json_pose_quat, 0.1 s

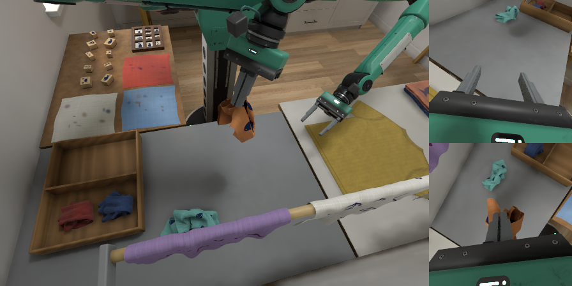R 536 -148 392, 27 -33 -90, -77 -64 0, 2. L 491 187 141, 37 -80 -47, -90 -43 1, 71. Base. Camera 826 -283 719, -50 15 -85, 24 97 3
{"right": {"position": [0.536, -0.148, 0.392], "rotation": [0.095, 0.883, -0.415, 0.197], "gripper": 0.002}, "left": {"position": [0.491, 0.187, 0.141], "rotation": [0.278, 0.725, -0.458, 0.434], "gripper": 0.071}, "base": [0.000, 0.000, 0.000]}

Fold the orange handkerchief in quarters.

{"right": {"position": [0.535, -0.149, 0.392], "gripper": 0.000}, "left": {"position": [0.491, 0.187, 0.140]}}
